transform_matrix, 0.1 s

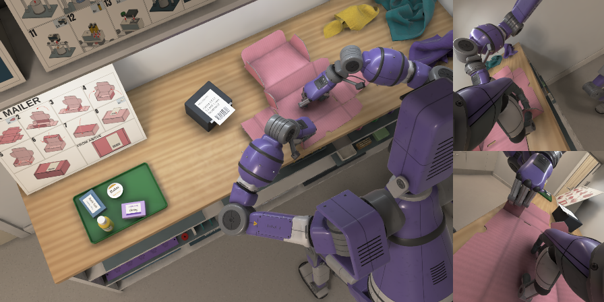R 524 -34 -1, 1 -1 -100, 5 100 -1, 29, tips 16 17 107, 16 77 107, 6 43 74, -10 40 66. L 413 89 33, 0 1 -100, -11 99 1, 0, tips 18 -37 105, 20 -52 106, 7 -44 73, -10 -41 64. Base. Camera 42 575 1367, 32 -18 -93, -47 -89 1
right matrix: -0.999 0.054 0.006 0.524 0.054 0.999 -0.008 -0.034 -0.006 -0.008 -1.000 -0.001; gripper: 0.029; thumb: 0.016 0.017 0.107; index: 0.016 0.077 0.107; middle: 0.006 0.043 0.074; ring: -0.010 0.040 0.066
left matrix: -0.994 -0.107 0.001 0.413 -0.107 0.994 0.005 0.089 -0.002 0.005 -1.000 0.033; gripper: 0.000; thumb: 0.018 -0.037 0.105; index: 0.020 -0.052 0.106; middle: 0.007 -0.044 0.073; ring: -0.010 -0.041 0.064
base: 0.000 0.000 0.000

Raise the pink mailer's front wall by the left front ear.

right matrix: -0.998 0.058 -0.004 0.523 0.058 0.998 -0.025 -0.037 0.002 -0.025 -1.000 -0.014; gripper: 0.035; thumb: 0.017 0.014 0.107; index: 0.014 0.084 0.112
left matrix: -0.994 -0.107 -0.005 0.423 -0.107 0.994 0.000 0.085 0.005 0.000 -1.000 0.039; thumb: 0.020 -0.054 0.095; index: 0.023 -0.037 0.096; middle: 0.007 -0.044 0.070; ring: -0.010 -0.041 0.062
